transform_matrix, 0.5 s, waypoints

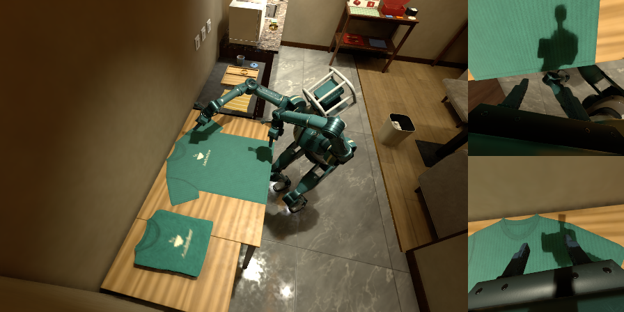R 658 -441 166, 50 -36 -79, -57 -82 1, 66. L 300 -69 173, 4 10 -99, -91 -42 -8, 66. Base. Camera 959 542 1159, -32 -51 -80, -87 49 3
right matrix: 0.649 -0.570 0.504 0.658 -0.443 -0.822 -0.359 -0.441 0.618 0.010 -0.786 0.166; gripper: 0.066
left matrix: 0.421 -0.906 0.041 0.300 -0.904 -0.415 0.098 -0.069 -0.072 -0.079 -0.994 0.173; gripper: 0.066
base: 0.000 0.000 0.000

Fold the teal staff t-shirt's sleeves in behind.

right matrix: 0.565 -0.669 0.483 0.702 -0.509 -0.744 -0.433 -0.494 0.649 -0.001 -0.761 0.081
left matrix: 0.744 -0.668 -0.009 0.268 -0.668 -0.744 0.008 -0.109 -0.012 0.000 -1.000 0.085
